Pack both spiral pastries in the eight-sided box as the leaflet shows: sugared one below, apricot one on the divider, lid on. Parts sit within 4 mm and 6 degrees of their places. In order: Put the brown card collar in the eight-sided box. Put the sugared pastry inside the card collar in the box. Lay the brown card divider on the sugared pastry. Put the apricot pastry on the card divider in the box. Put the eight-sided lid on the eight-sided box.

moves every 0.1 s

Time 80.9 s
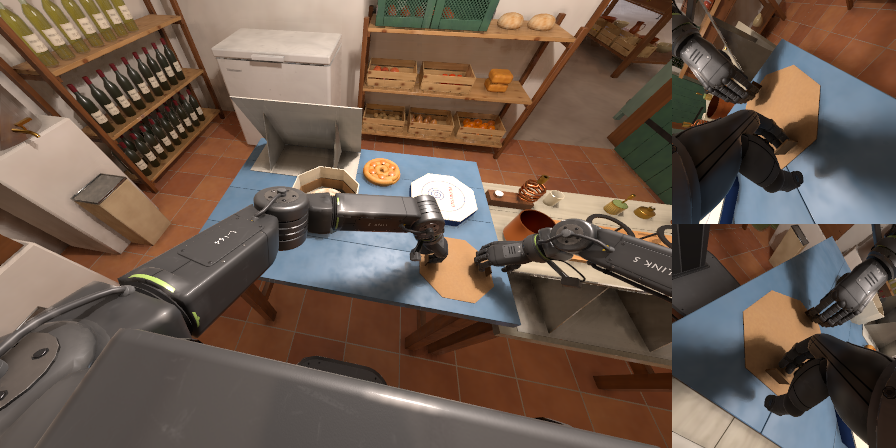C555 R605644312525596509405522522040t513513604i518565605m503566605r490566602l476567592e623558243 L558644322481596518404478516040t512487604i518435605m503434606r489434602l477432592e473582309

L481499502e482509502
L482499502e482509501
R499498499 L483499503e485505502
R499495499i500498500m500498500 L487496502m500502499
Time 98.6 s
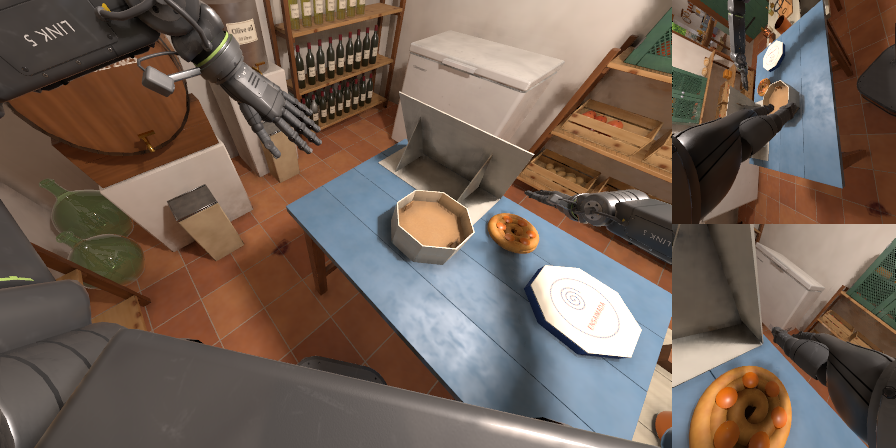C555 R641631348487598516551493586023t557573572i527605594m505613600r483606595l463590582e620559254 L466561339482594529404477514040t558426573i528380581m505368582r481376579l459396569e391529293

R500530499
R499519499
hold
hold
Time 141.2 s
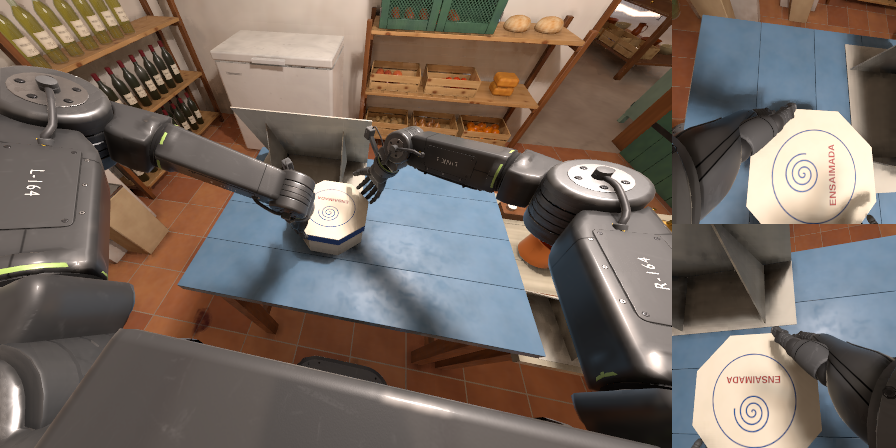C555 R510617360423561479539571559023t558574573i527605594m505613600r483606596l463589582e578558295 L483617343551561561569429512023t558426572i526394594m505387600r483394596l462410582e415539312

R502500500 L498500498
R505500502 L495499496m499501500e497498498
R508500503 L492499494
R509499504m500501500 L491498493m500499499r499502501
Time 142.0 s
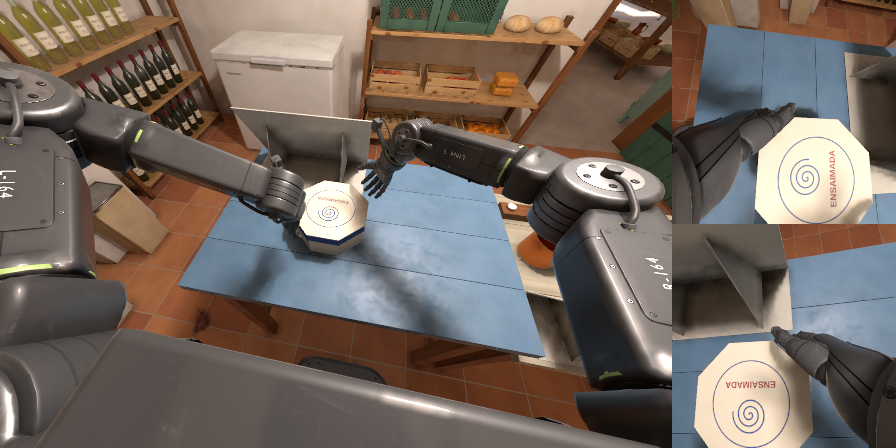C555 R513612362423560478539571558022t558574573i527605594m505612600r483605596l463589582e579557294 L479611340552560561569429511023t558426572i526394594m505388599r483395596l462410582e410536309

R504459490 L494459491r500499499
R506458479 L489458483e479478480
R509461468500500500500e527471486 L482461474
R511465462e530473482 L479466469
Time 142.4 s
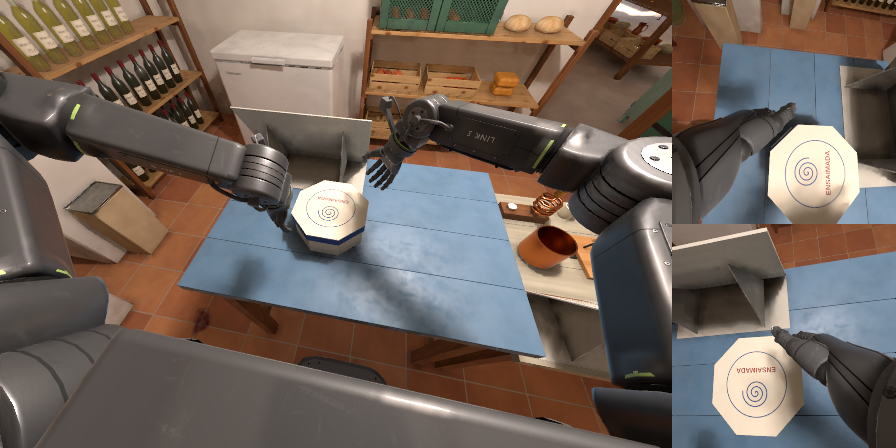C555 R515599357423560479539571559022t558574573i527605594m505612600r483606595l463589582e585548291 L475599336552560561569429511023t558426572i526394594m505388599r483394595l462410582e403529302

R510472464e527479482 L480474471
R508480471e520488486 L484481478
R505489482 L490489488
R503495491 L496495495499500500500
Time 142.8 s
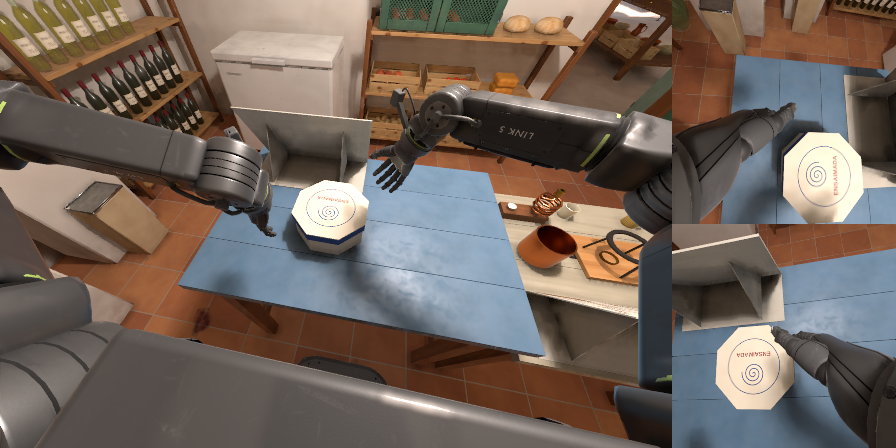C555 R518591347423560479539571558022t558574573i527605594m505612600r483606595l463589582e593542286 L469591328552560561569429511023t558426572i526394594m505388599r483394595l462410582e395528295

hold
hold
hold
L500499498
hold
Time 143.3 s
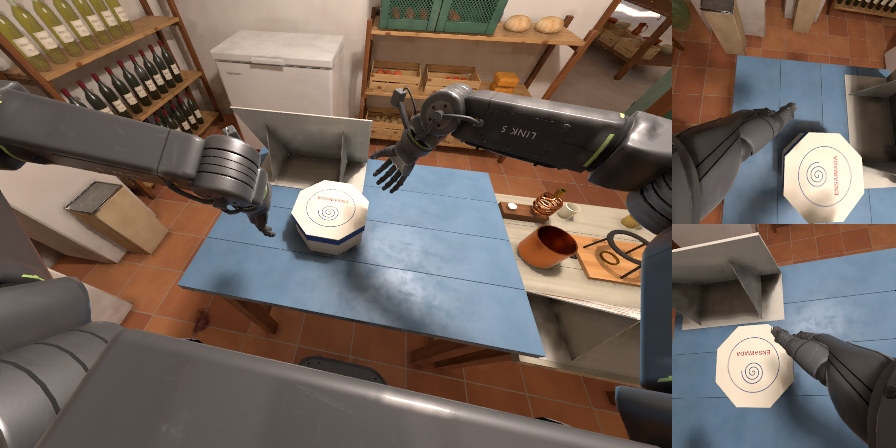C555 R518591346423560478539571558022t558574573i527605594m505612600r483606595l463589582e594541285 L469591328552560561569429512023t558426572i526394594m505388599r483394595l462410582e394527294

hold
R500500499
hold
hold
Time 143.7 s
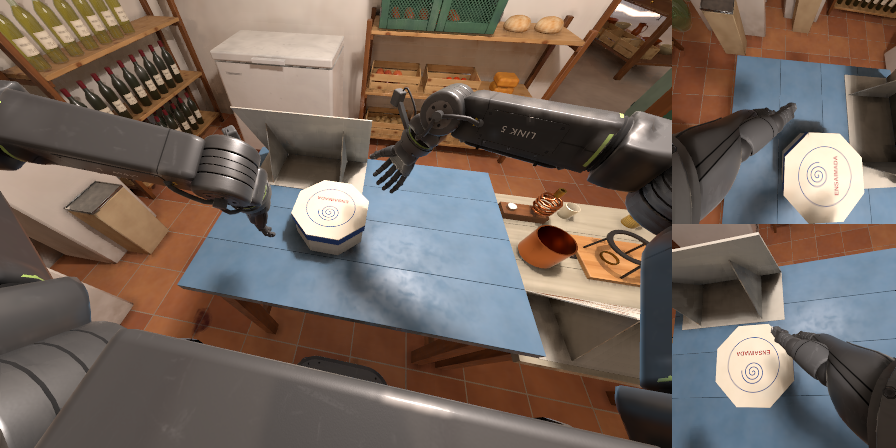C555 R518591347423560478539571558022t558574573i527605594m505612600r483606595l463589582e594541285 L469591328552560561569429512023t558426572i526394594m505388599r483394595l462410582e394527294

hold
hold
hold
hold
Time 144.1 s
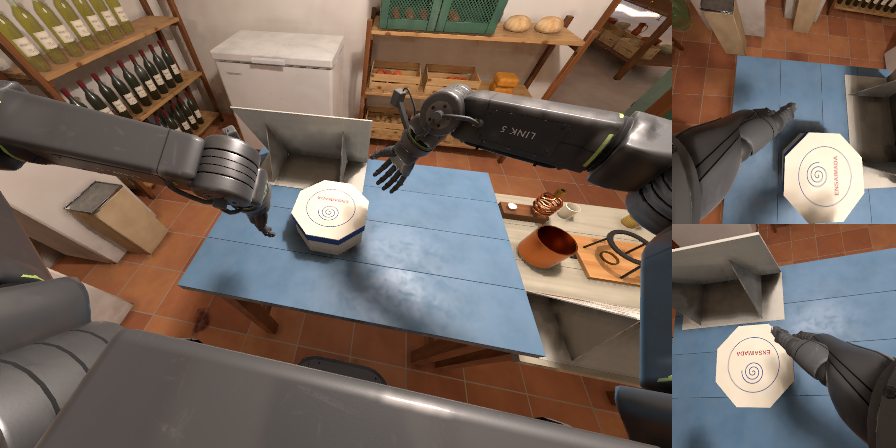C555 R518591346423560478539571558022t558574573i527605594m505612600r483606595l463589582e594541286 L469591328552560561569429512023t558426572i526394594m505388599r483394595l462410582e394527294

done
